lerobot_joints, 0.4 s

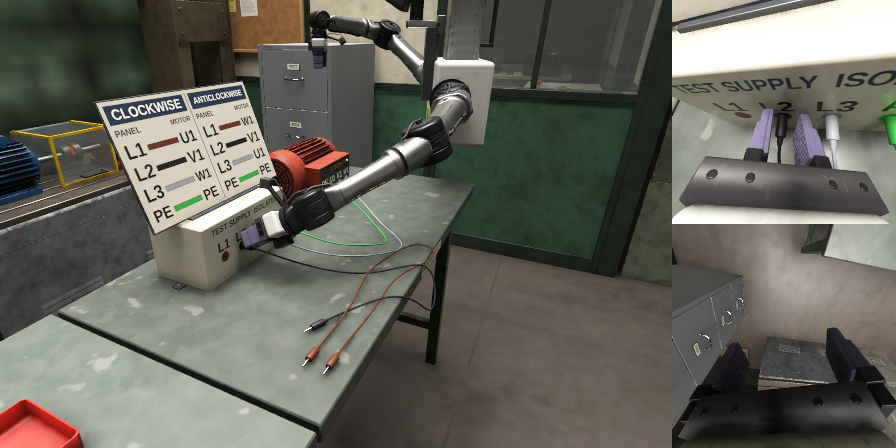R joints 134 42 -118 83 -60 97 -145, 542 -305 1253, 0 0 -100, 0 100 0, 94. L joints 72 78 -97 48 -9 35 -109, 538 763 942, 86 -10 -50, -32 -87 -37, 28. Torso joints 317. Camera 238 1609 1374, 11 -90 -41, -99 -12 0
{"right_j1.pos": 133.9, "right_j2.pos": 42.3, "right_j3.pos": -118.4, "right_j4.pos": 83.4, "right_j5.pos": -59.6, "right_j6.pos": 97.3, "right_j7.pos": -145.0, "right_grip.pos": 100, "left_j1.pos": 72.1, "left_j2.pos": 77.7, "left_j3.pos": -97.1, "left_j4.pos": 48.5, "left_j5.pos": -9.1, "left_j6.pos": 35.3, "left_j7.pos": -109.3, "left_grip.pos": 29, "t1.pos": 316.9}

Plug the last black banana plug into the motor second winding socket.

{"right_j1.pos": 134.0, "right_j2.pos": 42.3, "right_j3.pos": -118.4, "right_j4.pos": 83.4, "right_j5.pos": -59.6, "right_j6.pos": 97.3, "right_j7.pos": -145.0, "right_grip.pos": 100, "left_j1.pos": 79.0, "left_j2.pos": 90.4, "left_j3.pos": -97.6, "left_j4.pos": 63.5, "left_j5.pos": -23.5, "left_j6.pos": 31.0, "left_j7.pos": -94.8, "left_grip.pos": 29, "t1.pos": 316.9}
